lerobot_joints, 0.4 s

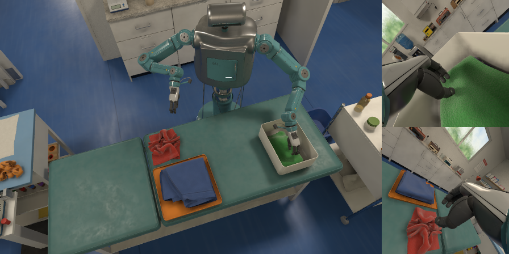R joints 48 59 -47 139 23 -82 64, 480 -233 983, 30 0 -95, 95 0 30, 40, tips 15 20 124, 21 74 125, 4 75 125. L joints 18 57 -28 88 8 -44 69, 529 505 772, 22 12 -97, -85 -46 -25, 26, tips 15 -26 125, 21 -67 125, 4 -66 126. Torso joints 291. Base. Camera 1376 148 2253, -52 -17 -84, -21 98 -7
{"right_j1.pos": 47.9, "right_j2.pos": 59.1, "right_j3.pos": -46.6, "right_j4.pos": 139.0, "right_j5.pos": 23.3, "right_j6.pos": -82.3, "right_j7.pos": 64.4, "right_grip.pos": 41, "right_thumb_x.pos": 14.7, "right_thumb_y.pos": 19.7, "right_thumb_z.pos": 124.0, "right_index_x.pos": 21.1, "right_index_y.pos": 74.1, "right_index_z.pos": 125.1, "right_middle_x.pos": 4.1, "right_middle_y.pos": 74.5, "right_middle_z.pos": 125.0, "left_j1.pos": 18.5, "left_j2.pos": 56.8, "left_j3.pos": -28.4, "left_j4.pos": 87.7, "left_j5.pos": 7.9, "left_j6.pos": -44.1, "left_j7.pos": 68.9, "left_grip.pos": 27, "left_thumb_x.pos": 15.0, "left_thumb_y.pos": -25.7, "left_thumb_z.pos": 124.5, "left_index_x.pos": 21.2, "left_index_y.pos": -66.9, "left_index_z.pos": 125.1, "left_middle_x.pos": 4.3, "left_middle_y.pos": -66.2, "left_middle_z.pos": 125.6, "t1.pos": 291.0, "forward.pos": 0.0, "left.pos": 0.0, "turn_left.pos": 0.0}

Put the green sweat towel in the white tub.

{"right_j1.pos": 48.0, "right_j2.pos": 59.1, "right_j3.pos": -46.6, "right_j4.pos": 139.0, "right_j5.pos": 23.3, "right_j6.pos": -82.4, "right_j7.pos": 64.4, "right_grip.pos": 41, "right_thumb_x.pos": 14.8, "right_thumb_y.pos": 19.5, "right_thumb_z.pos": 124.0, "right_index_x.pos": 21.1, "right_index_y.pos": 74.2, "right_index_z.pos": 125.1, "right_middle_x.pos": 4.1, "right_middle_y.pos": 74.1, "right_middle_z.pos": 124.9, "left_j1.pos": 22.8, "left_j2.pos": 57.2, "left_j3.pos": -32.9, "left_j4.pos": 84.0, "left_j5.pos": 15.2, "left_j6.pos": -43.9, "left_j7.pos": 65.0, "left_grip.pos": 11, "left_thumb_x.pos": 15.1, "left_thumb_y.pos": -34.0, "left_thumb_z.pos": 124.6, "left_index_x.pos": 21.2, "left_index_y.pos": -59.9, "left_index_z.pos": 125.1, "left_middle_x.pos": 4.3, "left_middle_y.pos": -56.4, "left_middle_z.pos": 125.6, "t1.pos": 290.9, "forward.pos": -0.2, "left.pos": 0.2, "turn_left.pos": 0.0}
